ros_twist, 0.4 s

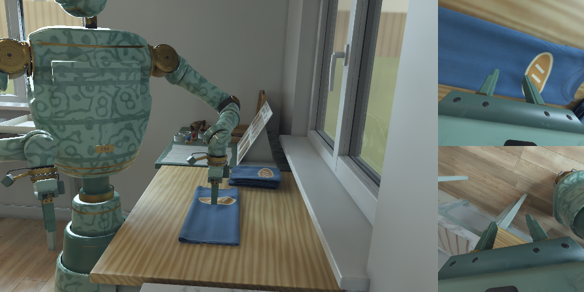R 357 -202 82, 34 0 -94, -94 0 -34, 61. L 335 313 55, -1 -1 -100, -83 56 1, 51. Base. Camera 1331 -298 551, -82 51 -26, 52 85 4

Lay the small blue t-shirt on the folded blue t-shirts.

right_twist: {linear: {x: 0.000, y: 0.000, z: 0.000}, angular: {x: 0.00, y: 0.00, z: 0.00}}
right_gripper: {position: 0.061}
left_twist: {linear: {x: 0.005, y: 0.007, z: -0.054}, angular: {x: 0.02, y: 0.00, z: 0.00}}
left_gripper: {position: 0.051}
cmd_vel: {linear: {x: 0.000, y: 0.000}, angular: {z: 0.000}}
